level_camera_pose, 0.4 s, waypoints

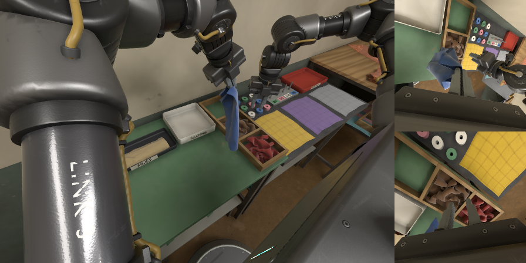R 276 468 591, 0 100 0, 99 0 -14, 26. L 124 314 496, 41 85 33, 72 -53 46, 3. Base. Camera 615, 3 74 67, 100 -5 0
R569617398500600500599500486026 L531578374541585533572447546003 B500500500

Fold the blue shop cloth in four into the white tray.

L533589368540587530573450546005
